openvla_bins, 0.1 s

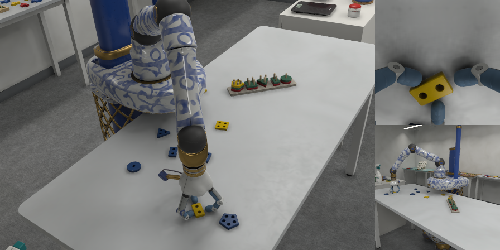R 29 239 1114, 7 82 57, 70 -45 56, 42, tips 0 -29 132, 25 15 132, -25 15 132. Base. Camera 833, -7 -82 -57

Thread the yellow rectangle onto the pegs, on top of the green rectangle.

128 128 128 128 128 128 58 128 130 128 124 126 128 132 126 128 128 128 128
